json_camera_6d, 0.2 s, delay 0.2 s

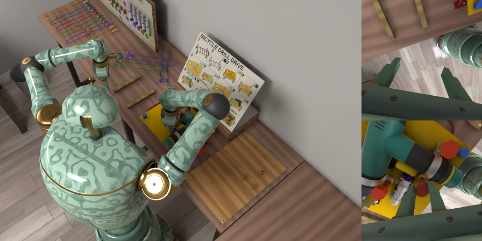R -41 26 1437, 1 56 83, -13 82 -56, 25. L -351 -188 1486, 1 56 83, 13 82 -56, 81. Base. Camera 1349, 0 -56 -83
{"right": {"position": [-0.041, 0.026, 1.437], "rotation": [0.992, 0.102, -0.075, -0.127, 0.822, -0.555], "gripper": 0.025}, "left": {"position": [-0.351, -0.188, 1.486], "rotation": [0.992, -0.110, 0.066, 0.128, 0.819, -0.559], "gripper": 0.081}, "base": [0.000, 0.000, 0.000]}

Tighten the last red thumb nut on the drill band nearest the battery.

{"right": {"position": [-0.043, 0.026, 1.436], "rotation": [0.998, 0.049, -0.038, -0.062, 0.827, -0.559], "gripper": 0.040}, "left": {"position": [-0.352, -0.188, 1.486], "rotation": [0.992, -0.111, 0.065, 0.128, 0.819, -0.559], "gripper": 0.081}, "base": [0.000, 0.000, 0.000]}
